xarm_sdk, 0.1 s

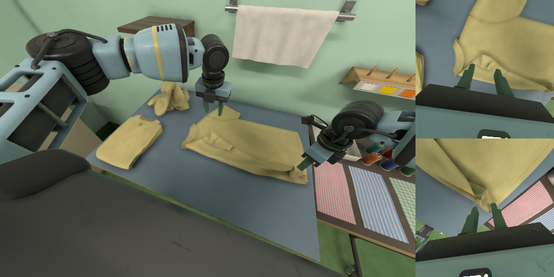R 507 -207 91, 0 0 -100, 83 -56 0, 29. L 582 150 161, 9 -1 -100, 0 -100 1, 44. Base. Head 20 52. Camera 180 26 515, 58 21 -78, 35 -94 0
right.set_servo_cartesian([506.6, -207.5, 91.0, 180.0, 0.0, 55.8])
right.set_gripper_position(227)
left.set_servo_cartesian([581.6, 149.9, 160.6, 179.6, -5.2, 0.2])
left.set_gripper_position(340)
base.move(0.0, 0.0, 0.0)
head.move(20.2, 51.6)

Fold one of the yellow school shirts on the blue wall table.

right.set_servo_cartesian([503.1, -206.6, 88.0, 180.0, 0.0, 49.3])
left.set_servo_cartesian([581.9, 150.0, 160.7, 179.4, -5.1, 0.2])
base.move(-0.2, -0.1, 0.0)
head.move(20.1, 51.5)
